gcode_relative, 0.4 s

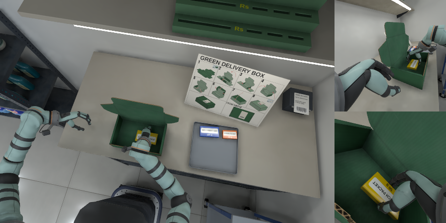R 507 -55 882, 0 -1 -100, 100 -2 0, 54, tips 13 7 105, 18 73 105, 3 74 105. L 485 223 989, -25 -56 -79, -81 57 -15, 27, tips 12 -19 105, 18 -59 105, 3 -59 105. Base. Camera 314 -193 1861, 34 6 -94, 19 -98 1

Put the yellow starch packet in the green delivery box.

T1 G91 G1 X-0.2 Y0.3 Z-11.1 A0.0 B0.0 C0.0 S38.9
T2 G91 G1 X-0.4 Y-0.2 Z0.2
